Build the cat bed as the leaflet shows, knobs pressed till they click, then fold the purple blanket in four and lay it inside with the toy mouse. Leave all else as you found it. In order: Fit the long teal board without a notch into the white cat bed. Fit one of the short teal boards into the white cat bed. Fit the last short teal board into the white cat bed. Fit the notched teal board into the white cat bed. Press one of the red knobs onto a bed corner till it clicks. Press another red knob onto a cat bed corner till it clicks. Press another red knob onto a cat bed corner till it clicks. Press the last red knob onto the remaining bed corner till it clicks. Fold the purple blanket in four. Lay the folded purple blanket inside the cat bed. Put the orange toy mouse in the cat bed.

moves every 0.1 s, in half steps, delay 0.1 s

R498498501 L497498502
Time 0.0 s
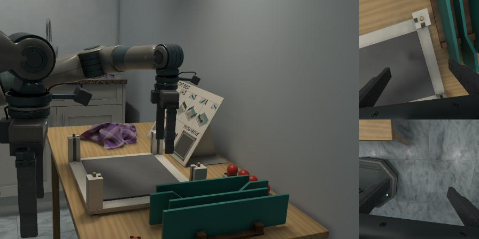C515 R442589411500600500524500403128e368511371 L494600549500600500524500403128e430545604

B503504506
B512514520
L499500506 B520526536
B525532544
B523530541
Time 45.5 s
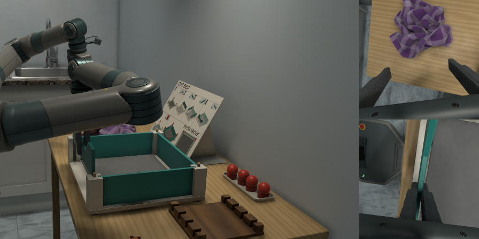C515 R428615565500600501593500538009e479555497 L406587674508597523562513423128e329549694

R499560496
R499586496
R499592498500500500500
R499580498
R498562497500500500521
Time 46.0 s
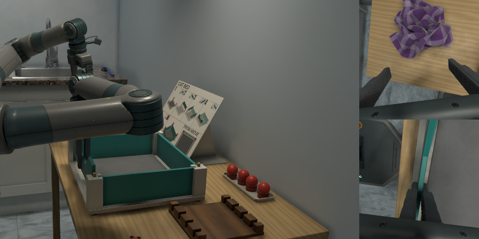C515 R429629565500600500593500538009e480562497 L406587674508597523562513423128e329549694

R498538497
hold
hold
R499494498
R499454498
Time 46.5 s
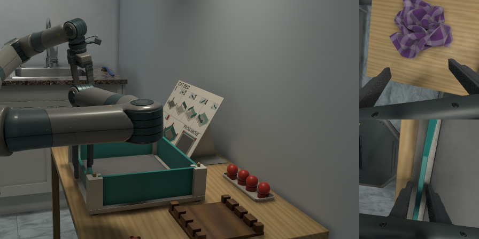C515 R428635565500600500593500538030e480568498 L406587674508597523562513423128e329549694

R499410498500500500505
R499376498
R503364498
R530378490503504500500
R561400481506508501504
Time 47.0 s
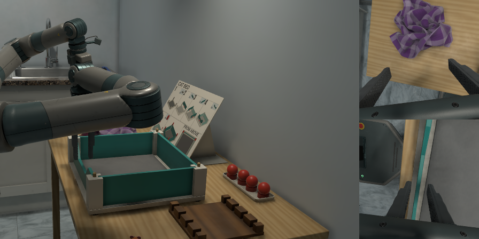C515 R429616565500600500593500537035e479557497 L406587674508597523562513423128e329549694

R594430471510514500500
R617456466513518500500
R630472463513520500500
R635480462513520500503
R638482463514520499500e498522398
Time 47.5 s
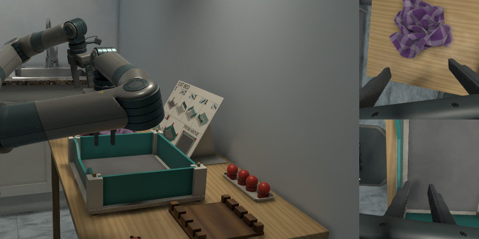C515 R449604560499600508596499528042e480553480 L406586674508597523562513423128e329549694

R638482463514520499500
R639482461514520499500
R638484460514520499503
R638484460514520499500
R639482461514520499500
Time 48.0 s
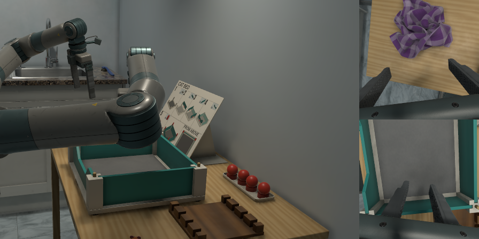C515 R477601554500598517599498514045e479557462 L406587674508597523562513423128e329550694

R639482461514520499500
R639482461514520499504e494510469
R639482461514520499500e495506476
R638482463514520499500
R638482463514522499500
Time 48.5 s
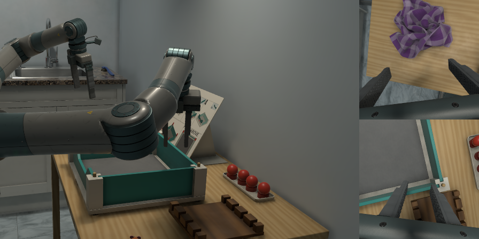C515 R505598547502596527600498500049e478560453 L406587674508597523562513423128e329550694

R639482461514522499503
R639480461513522497500
R639480461513520497500
R639480464513520497500
R630482466513520497500e511488547
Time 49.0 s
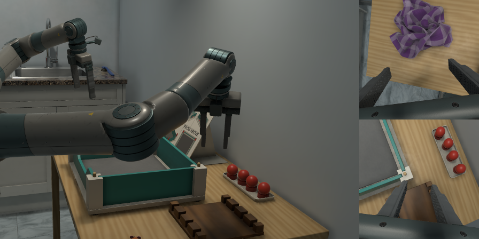C515 R533594539505593535599500486052e478561454 L406586674508597523562513423128e329550694

R595488475509514498500e506488541
hold
hold
R504494499
R500496500
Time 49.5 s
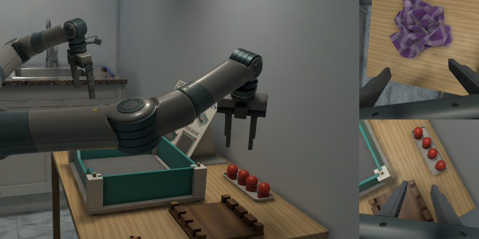C515 R548593536508592539598500479052e479560460 L406587674508597523562513423128e329550694

hold
B500501500
B503508502
B507521507
B511535511
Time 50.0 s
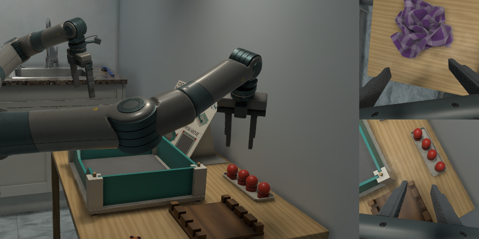C515 R548592538509591540598500479052e479559462 L405586675508597524563514423128e328550695

B514546514
B516553516
B516554517
B515549516
B512540513
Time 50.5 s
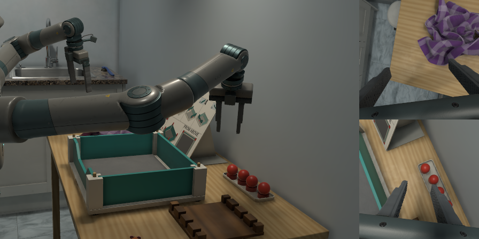C515 R544593580506592539599500485052e480559495 L393587709507597523567513427128e316550720

B509528509
B504513504
hold
hold
hold
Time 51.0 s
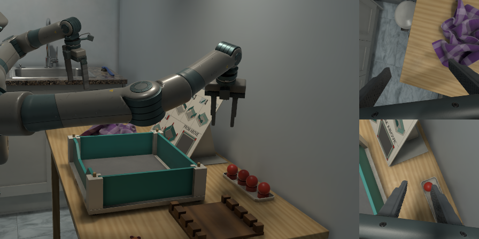C515 R542593594505592540599500487052e480559512 L388586719506597524568513428128e310549733

hold
R498498507500500500500
hold
hold
hold
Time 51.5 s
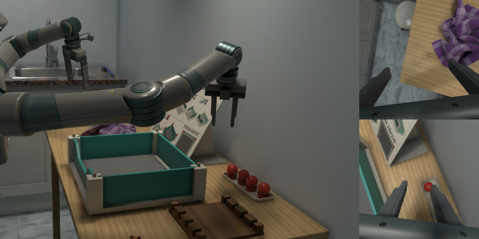C515 R542592595505592540599500487052e480559513 L388587720506597524569513428128e310550733

R498498497
hold
hold
R515538503
R529578508
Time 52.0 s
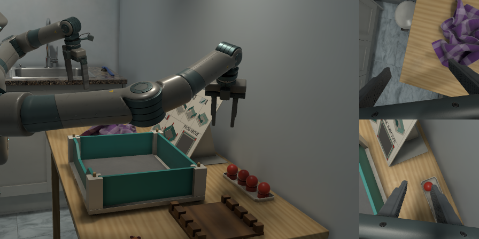C515 R542593594505591540599500487052e480560513 L388586719506597524569513428128e310550733

R543612513
R547624515
R549626515
R545620513
R532586508
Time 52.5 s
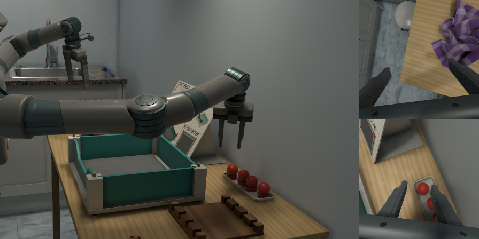C515 R551615597505591540599501487052e481569519 L389587719506597524568513428128e310550733

R518548504500502497500
hold
hold
hold
hold
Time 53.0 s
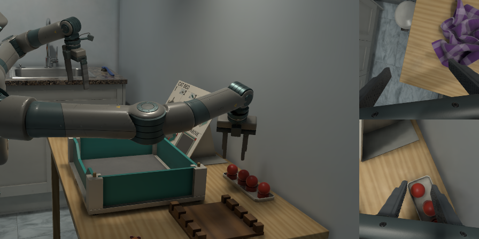C515 R554623598506591540599500486052e481575523 L388586719506597524569513428128e310550733

R499532498e501512504
R499564498e501530504
R498582497e501542504
R498578497e501542504
R498552497e501530504
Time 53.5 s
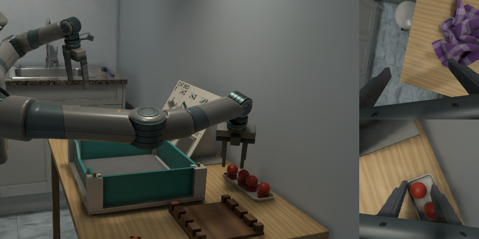C515 R555633598506591540599500486052e481578522 L388586719506597524568513428128e310549733

R498528497500500500500e500514507
hold
R499500498500500500460
R497498500500500500460
R497498500500500500460
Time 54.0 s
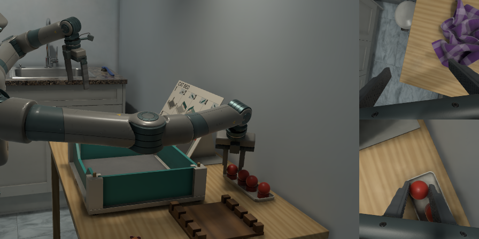C515 R555638598506591540599500486038e481581522 L388586719506597524569513428128e310550733

hold
R499490498
R499450498
R494408495
R474384482500494500500
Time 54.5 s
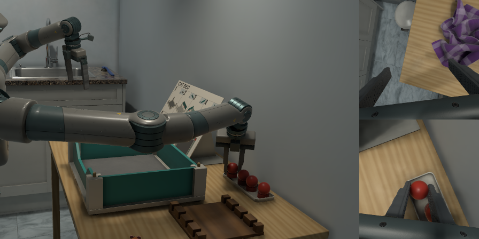C515 R555635598506591540599500486037e481581522 L389587719506597524569513428128e310550733

R449386466500486500500
R420408445501478502500
R398430429501472502500e488484389
R384446420501468502500e480490375
R377454415500466503500
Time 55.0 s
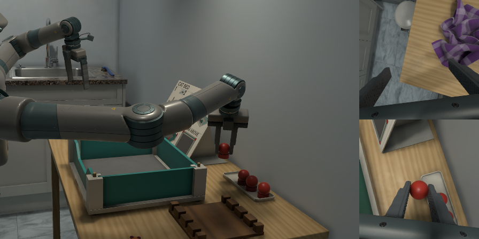C515 R542615590502591540600499498037e480573509 L388587719506597524569513428128e310550733

R373458413500464503500
R370462413500464503500
R370466413500464503500
R370468413500464503500e459498400 Le504502499
R369472411500464503500e455494406
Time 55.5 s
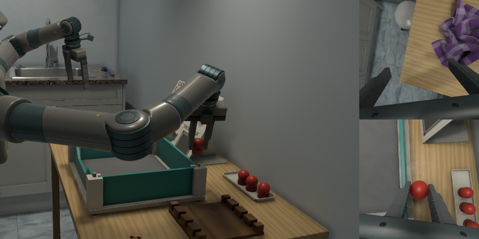C515 R518607573492591540598499521037e474572484 L388587719506597524568513428128e310549733

R369474411500464503500
R369476411500464503500
R369476411500464503500
R369480411500464503500
R368484410500464503500e440498418
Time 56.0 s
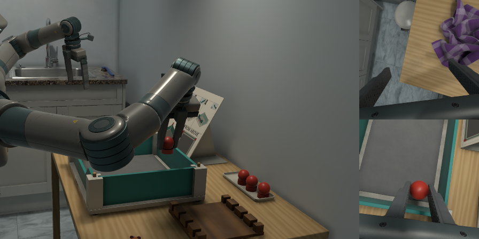C515 R493602555483592536590499544037e464572465 L388586719506597524569513428128e310550733

R369486408500464503500e434498417
R369488408500464503500e431496419
R369492408500464503500
R369494411500464503500
R371498410500464503500
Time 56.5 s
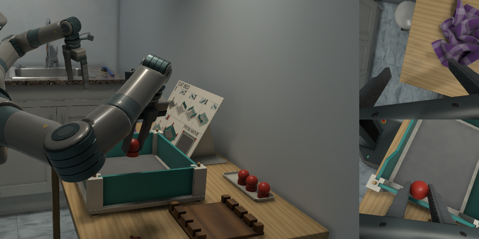C515 R468600537475592531577500564037e451572448 L388586719506597524568513428128e310549733

R373502413498464501500
R394520427498470501500
R421538447500478503500
R454536470
R478524484501494502500
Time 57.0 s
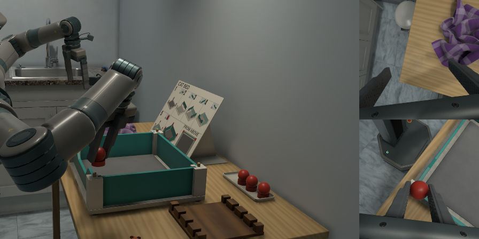C515 R447604522469592525563500578037e435572434 L388586719506597524569513428128e310549733

hold
hold
hold
R497498500
hold
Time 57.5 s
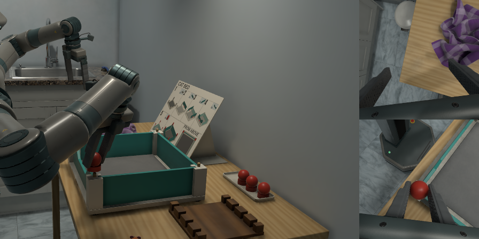C515 R445606521468591525561500579037e432572432 L388586719506597524568513428128e310549733

hold
hold
R497498502
hold
hold
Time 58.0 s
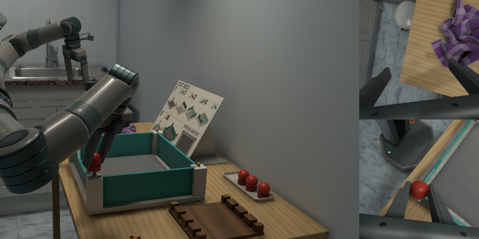C515 R445606521468591525562500579037e432572432 L388586719506597524568513428128e310549733

hold
hold
R499502498
R500508497
R500516497
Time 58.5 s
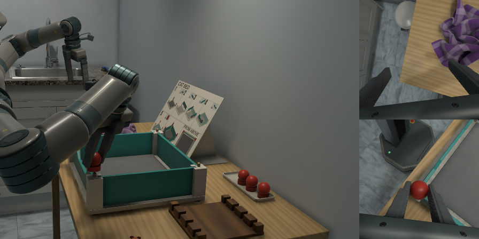C515 R445606521468591525561500579037e432572432 L388586719506597524569513428128e310549733

R499522498
R497528500
R497530500
R496534501
R496532501
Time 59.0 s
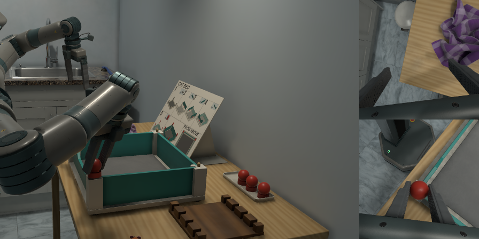C515 R445611521468591525562500579037e430572431 L388586719506597524569513428128e310549733

R494532502
R494528502
R496510501
R499492498
R500488497
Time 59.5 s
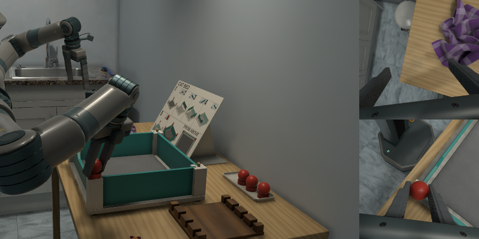C515 R445612521468591526562500579037e430572431 L388587719506597524569513428128e310549733

hold
hold
hold
hold
hold
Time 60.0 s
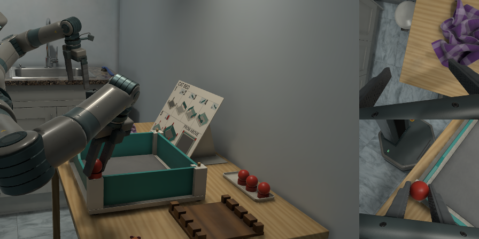C515 R446612521468591525561500579037e430572431 L389586719506597524569513428128e310549733

R497494500
R497498500500500500517
R497500500
hold
hold
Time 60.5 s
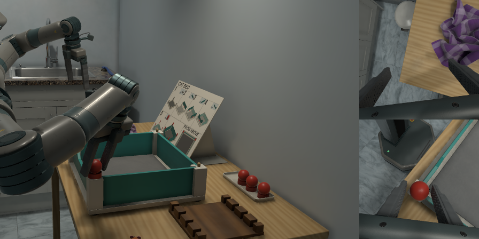C515 R446612521468591525562500579054e430572431 L388586719506597524568513428128e310549733

R498494501
R497456500
R503416500499500498500
R529402508496498495500
R562416518494496489500
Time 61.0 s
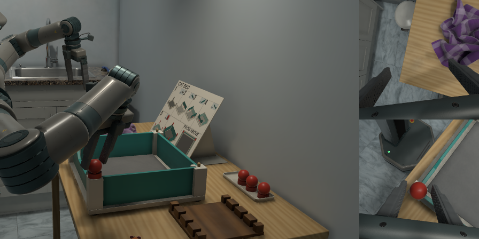C515 R446604521469592525562500579054e432572432 L388586719506597524569513428128e310549733

R596448527492494483500e588490569
R620474534490494480500e588490572
R632492537490494477500e583488575
R638500538490494477500
R640508539489494476500
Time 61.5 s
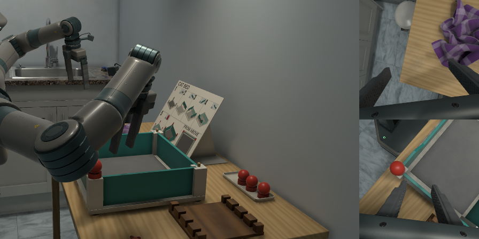C515 R467596527478596519558497581054e448570445 L389586719506597524569513428128e310549733

R640512539489492476500
R640520539489492473500e559484573
R640524539489494473500e550484565
R639530537489494473500e548484569
R639532537489494473500
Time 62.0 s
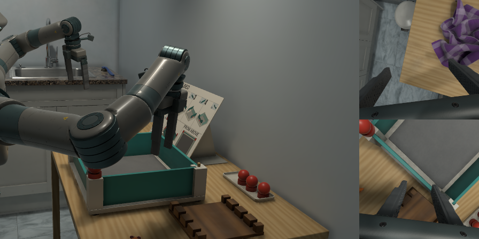C515 R495599535493599512554494584054e461568459 L389586719506597524568513428128e310549733

R639536537489492473500
R639536537489494473500
R639538537489494473500
R638540535489494473500
R638540535491492474500e537506578
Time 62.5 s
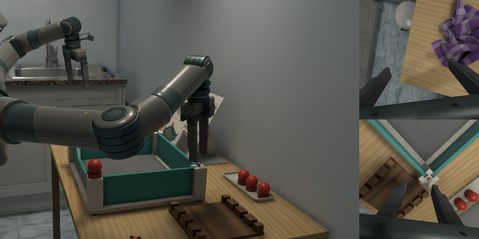C515 R523606544509600505549491587054e469568474 L388586719506597524569513428128e310550733

R638540535489492473500e536504583
R638540535489492473500e534506584
R638540535489492473500e531510590
R638540535489494473500
R638544535489494473500
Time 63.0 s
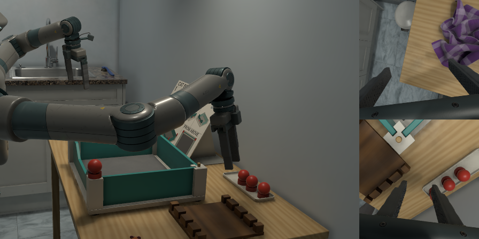C515 R550614552524597499542490590054e476569490 L388586719506597524569513428128e310549733

R639540537489492473500
R630538534491492474500
R594528524493494480500
hold
R521506501
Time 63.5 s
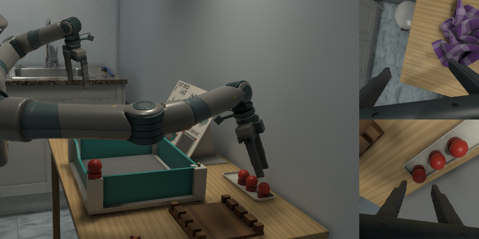C515 R574621559538592495537490592054e481572511 L389587719506597524568513428128e310550733

hold
hold
hold
hold
hold
